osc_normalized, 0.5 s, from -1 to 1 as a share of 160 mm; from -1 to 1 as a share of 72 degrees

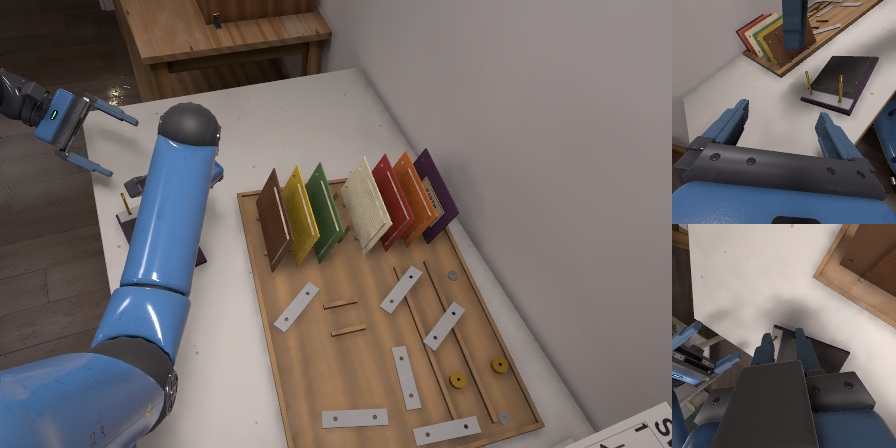R 561 62 102, 26 34 -91, -10 -92 -37, 32. L 568 232 82, 26 -89 -37, -87 -5 -50, 94. Base. Camera 166 -346 758, 55 19 -81, 46 -88 11

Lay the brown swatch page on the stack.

[0.055, -0.460, 0.077, 0.122, -0.206, 0.155, 0.32, 0.000, 0.000, 0.000, 0.000, 0.000, 0.000, -1.00, 0.000, 0.000, 0.000]
